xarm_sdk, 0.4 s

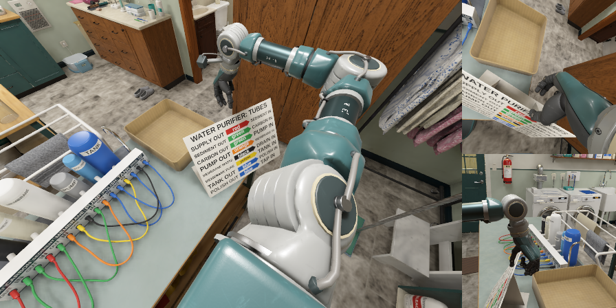R 407 -508 1166, -36 16 -92, 85 -34 -40, 41, tips 15 19 124, 24 75 125, 6 75 125, -10 41 66, -22 39 59. Base. Head -56 55. Camera 92 -68 1595, 32 -48 -82, -83 -55 0
arm.set_servo_cartesian([406.5, -507.9, 1165.8, -156.7, -0.5, 67.9])
arm.set_gripper_position(365)
arm.move_thumb(15.1, 18.7, 124.1)
arm.move_index(23.6, 74.9, 124.8)
arm.move_middle(6.5, 74.8, 125.1)
arm.move_ring(-9.9, 40.5, 65.8)
arm.move_little(-21.6, 39.3, 59.3)
base.move(0.0, 0.0, 0.0)
head.move(-56.4, 54.7)

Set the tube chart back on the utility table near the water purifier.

arm.set_servo_cartesian([398.5, -503.8, 1148.4, -156.7, -0.3, 67.9])
arm.set_gripper_position(358)
arm.move_thumb(15.1, 20.1, 124.1)
arm.move_index(23.6, 75.0, 124.8)
arm.move_middle(6.5, 73.8, 125.1)
arm.move_ring(-9.9, 40.5, 65.9)
arm.move_little(-21.3, 39.3, 59.4)
base.move(0.0, 0.1, 0.0)
head.move(-56.2, 54.7)
